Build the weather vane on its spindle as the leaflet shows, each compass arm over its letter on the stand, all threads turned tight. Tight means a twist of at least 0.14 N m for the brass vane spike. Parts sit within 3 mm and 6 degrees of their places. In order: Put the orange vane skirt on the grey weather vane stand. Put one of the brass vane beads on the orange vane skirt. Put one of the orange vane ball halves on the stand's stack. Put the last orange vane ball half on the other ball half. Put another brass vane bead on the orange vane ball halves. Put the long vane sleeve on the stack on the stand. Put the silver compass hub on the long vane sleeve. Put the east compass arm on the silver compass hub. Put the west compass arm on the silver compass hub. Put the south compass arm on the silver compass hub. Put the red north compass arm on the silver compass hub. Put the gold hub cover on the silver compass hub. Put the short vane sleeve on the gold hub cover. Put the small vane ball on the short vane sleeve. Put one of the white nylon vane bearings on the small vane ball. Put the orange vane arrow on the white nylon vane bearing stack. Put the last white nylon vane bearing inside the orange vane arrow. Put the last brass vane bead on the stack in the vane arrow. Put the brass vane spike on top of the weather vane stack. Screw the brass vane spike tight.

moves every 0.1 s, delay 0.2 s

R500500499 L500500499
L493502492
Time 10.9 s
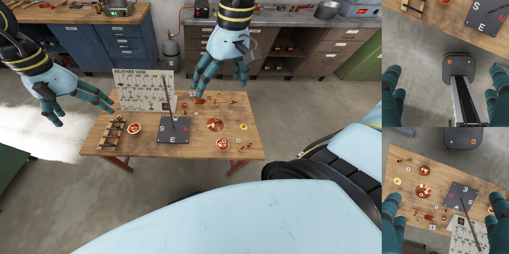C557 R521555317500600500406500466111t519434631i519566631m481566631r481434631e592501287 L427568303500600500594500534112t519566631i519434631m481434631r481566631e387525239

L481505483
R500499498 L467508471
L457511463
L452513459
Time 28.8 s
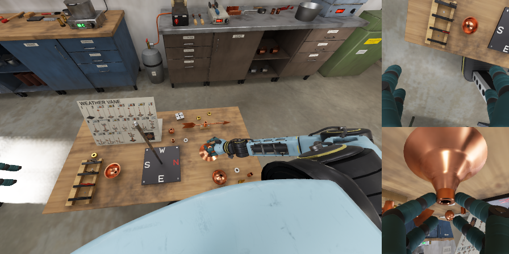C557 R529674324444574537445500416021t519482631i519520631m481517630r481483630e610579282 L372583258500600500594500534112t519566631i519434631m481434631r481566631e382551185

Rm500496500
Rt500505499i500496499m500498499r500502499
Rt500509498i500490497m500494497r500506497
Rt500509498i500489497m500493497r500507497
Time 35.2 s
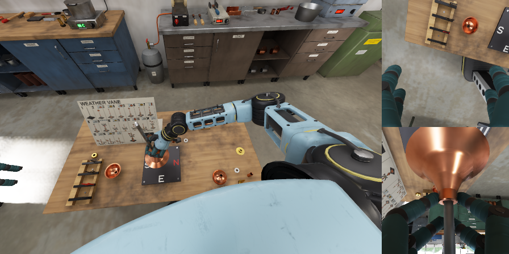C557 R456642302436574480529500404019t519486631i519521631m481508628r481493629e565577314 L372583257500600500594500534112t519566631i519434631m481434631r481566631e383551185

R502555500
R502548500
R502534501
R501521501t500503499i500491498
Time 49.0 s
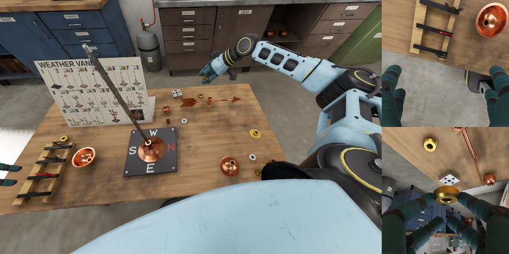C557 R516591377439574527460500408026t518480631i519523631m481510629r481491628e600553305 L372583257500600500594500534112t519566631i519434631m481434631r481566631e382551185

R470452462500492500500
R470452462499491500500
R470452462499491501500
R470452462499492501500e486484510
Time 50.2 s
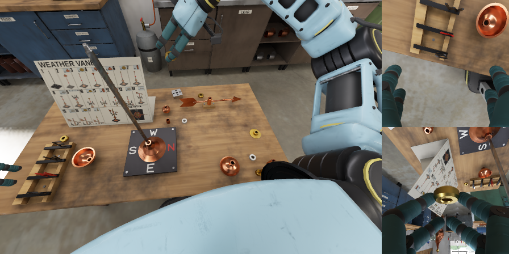C557 R482538336434574508488500401026t518480631i519523632m481509628r481491628e584534314 L372583257500600500594500534112t519566631i519434631m481434631r481566631e382551185

R471453462500492500500e465472503
R471455461500492500500e464469499
R470459460500492501500e464471497
R467469457500491501500e463476496
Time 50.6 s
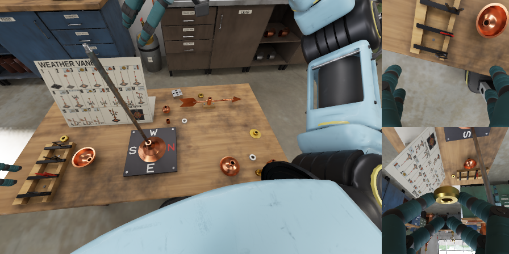C557 R473524324434575503497500400026t518480631i519523632m481509628r481491628e574527315 L372583257500600500594500534112t519566631i519434631m481434631r481566631e383551185

R465480455500490501500e464482496
R470491460500492501500e470490497
R477498469500494501500e479494497
R488500482
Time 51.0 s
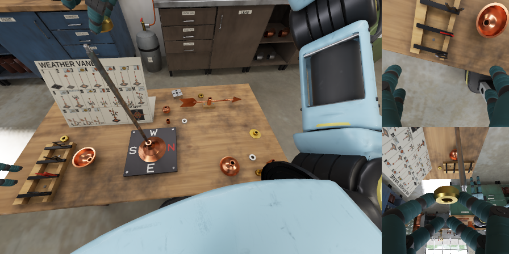C557 R460514309434575495508500400026t518480631i519523632m481509628r481491628e561517314 L372583257500600500594500534112t519566631i519434631m481434631r481566631e383551185

R496500492
hold
hold
hold
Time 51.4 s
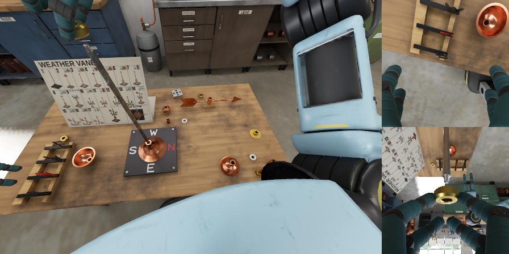C557 R456514302434574493512500401026t518480631i519523632m481509628r481491628e556515313 L372583257500600500594500534112t519566631i519434631m481434631r481566631e383551185

R501504499
R501508499
R502512499
R502514500499500500500
R502516500
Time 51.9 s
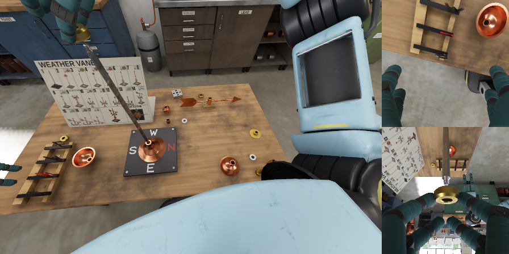C557 R455515302433574493512500401026t518480631i519523632m481509628r481491628e556516314 L372583257500600500594500534112t519566631i519434631m481434631r481566631e383551185

R501519500
R501526499
R501535499e510515506
R501547499e512520507
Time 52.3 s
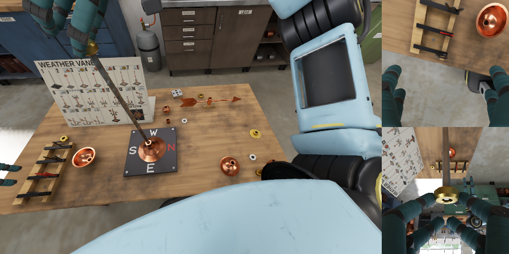C557 R455521302433574492512500401026t518480631i519523631m481509628r481491628e557519315 L372583257500600500594500534112t519566631i519434631m481434631r481566631e383551185

R501556499e514525508
R501562499e513528508
R501563499e512529507
R501563499e510527505
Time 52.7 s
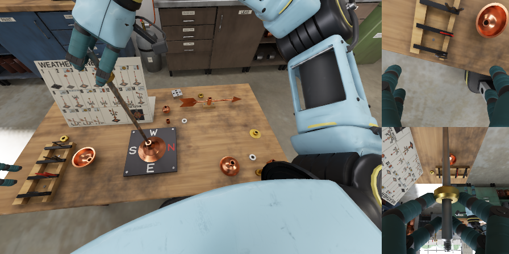C557 R455537302433574492512500401026t518480631i519523631m481509628r481491628e561526318 L372583257500600500594500534112t519566631i519434631m481434631r481566631e382551185

R501564499e509528504
R501564499e507527503
R501564499e505526502
R501564499
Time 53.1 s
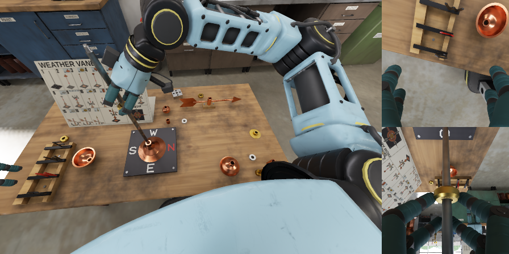C557 R455563302433574492512500401026t518480631i519523632m481509628r481491628e566539320 L372583257500600500594500534112t519566631i519434631m481434631r481566631e382551185

R501564499
R501563499
R501562499
R501558499
